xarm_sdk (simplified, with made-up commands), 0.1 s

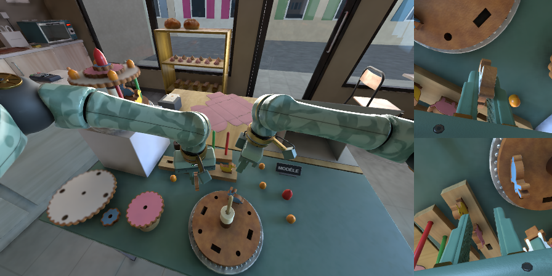R 471 -112 155, 7 18 -98, -93 37 1, 29. L 439 33 119, 0 0 -100, -11 99 0, 12. Base. Head 0 41. Camera 169 0 536, 75 0 -66, 0 -100 0
right.set_servo_cartesian([471.4, -111.6, 155.3, 179.7, 11.2, -111.9])
right.set_gripper_position(221)
left.set_servo_cartesian([438.6, 33.3, 119.4, -179.9, -0.1, -173.5])
left.set_gripper_position(89)
base.move(0.0, 0.0, 0.0)
head.move(-0.1, 41.2)

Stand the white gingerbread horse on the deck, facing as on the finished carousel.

right.set_servo_cartesian([520.1, -111.9, 152.9, 180.1, 7.0, -109.8])
left.set_servo_cartesian([421.1, 26.6, 113.8, -179.9, -0.4, -182.5])
left.set_gripper_position(60)
base.move(-0.1, 0.1, 0.0)
